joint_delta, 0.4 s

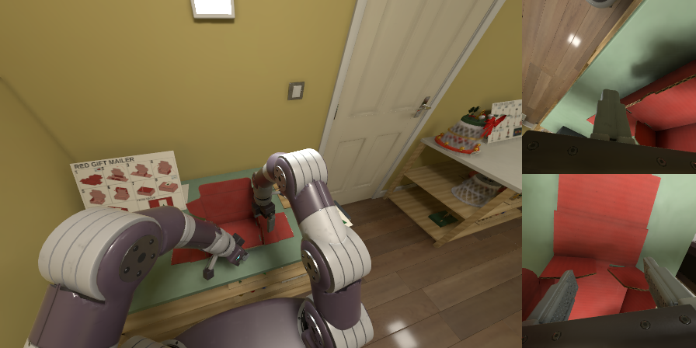R joints -8 26 21 94 2 45 -106, 436 -131 81, -11 1 -99, -92 -38 10, 87. L joints -28 -6 47 112 63 22 -89, 307 -28 86, 6 -42 -91, 86 49 -16, 0. Torso joints 580. Base. Camera 20 -20 724, 73 -18 -66, -23 -97 0

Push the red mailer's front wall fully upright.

R500515501492501506505501 L518553517445517496501500 B500500500
